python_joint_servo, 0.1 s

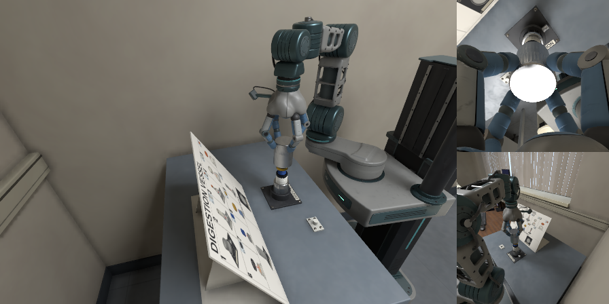R joints 50 -90 -9 100 -1 89 -151, 382 52 226, 0 0 -100, -98 -20 0, 52, tips 0 -35 157, 35 0 158, 0 36 157, -36 0 157. Torso joints 513. Base. Camera 588 607 572, -5 -84 -54, -99 11 -7
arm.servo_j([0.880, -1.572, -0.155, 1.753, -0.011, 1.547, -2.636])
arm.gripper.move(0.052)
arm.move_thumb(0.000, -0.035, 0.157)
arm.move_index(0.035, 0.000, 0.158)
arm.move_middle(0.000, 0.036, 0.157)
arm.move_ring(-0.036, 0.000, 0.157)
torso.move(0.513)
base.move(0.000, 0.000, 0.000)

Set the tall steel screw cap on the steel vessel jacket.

arm.servo_j([0.884, -1.576, -0.158, 1.764, -0.009, 1.537, -2.638])
arm.gripper.move(0.038)
arm.move_thumb(0.000, -0.020, 0.152)
arm.move_index(0.014, 0.000, 0.149)
arm.move_middle(0.000, 0.014, 0.149)
arm.move_ring(-0.014, 0.000, 0.149)
